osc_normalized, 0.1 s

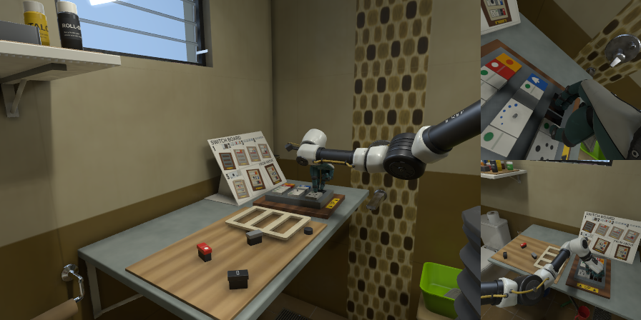R 383 -719 70, 2 1 -100, -29 -96 -1, 37, tips 14 20 123, 24 72 125, 6 72 125, -10 41 66, -22 39 59. Base. Camera 367 400 393, 28 -94 -18, -96 -27 -4

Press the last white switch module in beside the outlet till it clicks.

[-0.001, -0.002, -0.002, 0.000, 0.000, 0.000, 0.29, 0.000, 0.000, 0.000, 0.000, 0.000, 0.000, 0.000, 0.000, 0.000, 0.000, 0.000, 0.000, 0.000, 0.000, 0.000, 0.000, 0.000, 0.000]
